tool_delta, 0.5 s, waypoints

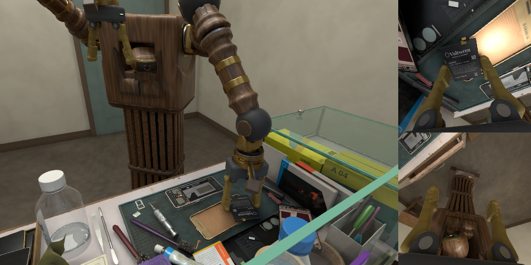R -234 73 608, 0 100 0, -97 0 24, 100. L 118 377 411, 0 100 0, -98 0 -19, 61. Camera 397, 2 42 91, 100 -4 0

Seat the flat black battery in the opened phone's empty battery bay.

R500500500500500500500 L500499501501500500495
